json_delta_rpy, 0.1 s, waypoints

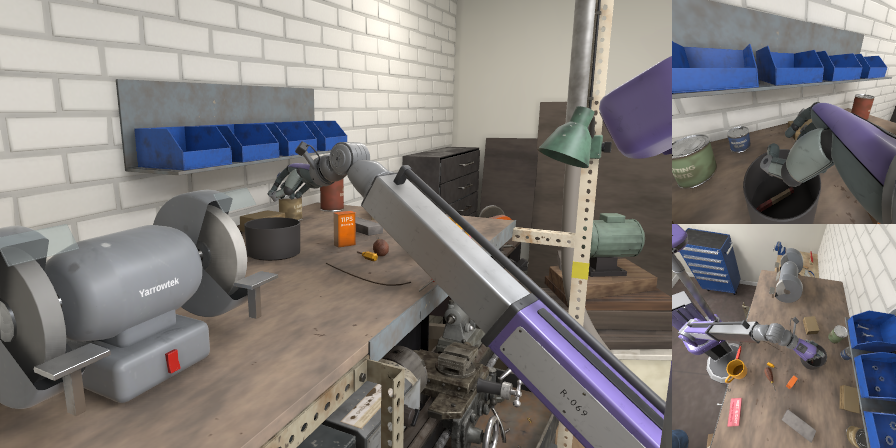R 783 481 1528, 23 67 -70, 96 -3 29, 8, tips 31 36 107, 16 77 111, 7 41 97, -9 33 81, -18 32 71. Camera -402 623 1725, 95 -23 -22, -24 -97 -2

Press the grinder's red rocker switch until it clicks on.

{"arm": {"position": {"x": -0.2, "y": -0.1, "z": -0.1}, "rotation": {"roll": 0.0, "pitch": -0.1, "yaw": 0.1}, "grip": 0.32, "thumb": {"thumb_x": 29.3, "thumb_y": 62.9, "thumb_z": -30.5}, "index": {"index_x": 8.6, "index_y": 57.3, "index_z": -13.5}, "middle": {"middle_x": -3.1, "middle_y": 106.5, "middle_z": 2.8}, "ring": {"ring_x": -7.9, "ring_y": 101.3, "ring_z": 18.3}, "little": {"little_x": -22.3, "little_y": 78.5, "little_z": 17.9}}}
